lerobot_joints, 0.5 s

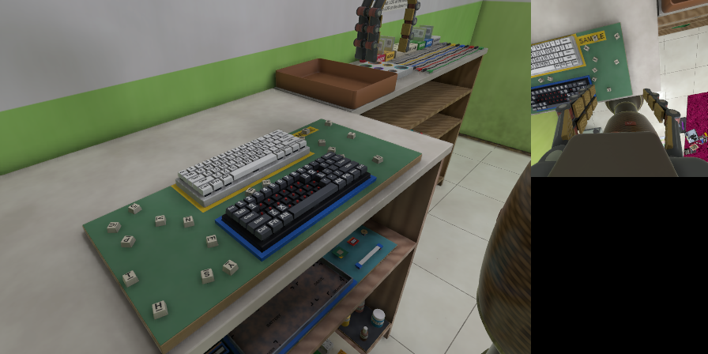R joints -7 0 24 112 0 44 6, 478 53 227, 0 0 -100, 1 -100 0, 95. Torso joints 254. Camera 45 595 364, 72 -43 -54, -53 -85 -3
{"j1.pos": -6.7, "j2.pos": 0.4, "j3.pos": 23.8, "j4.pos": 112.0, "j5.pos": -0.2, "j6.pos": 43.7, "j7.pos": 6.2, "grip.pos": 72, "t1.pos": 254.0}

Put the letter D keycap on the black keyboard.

{"j1.pos": -11.1, "j2.pos": 2.8, "j3.pos": 30.8, "j4.pos": 116.2, "j5.pos": 0.5, "j6.pos": 29.9, "j7.pos": 8.8, "grip.pos": 28, "t1.pos": 254.0}
